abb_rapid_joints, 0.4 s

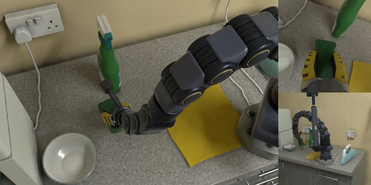R joints -41 17 -6 28 -76 12 -28, 400 176 97, 58 -38 -73, -52 -86 4, 36. Camera 165 513 801, 24 -50 -83, -90 -44 0
MoveAbsJ [-41.2,17.4,-6.2,27.9,-75.6,12.3,-27.6], vmax, fine, tool0;
g_MoveTo 35.6;

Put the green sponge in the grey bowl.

MoveAbsJ [-49.2,17.7,2.6,23.5,-71.1,13.2,-56.4], vmax, fine, tool0;
g_MoveTo 31.3;
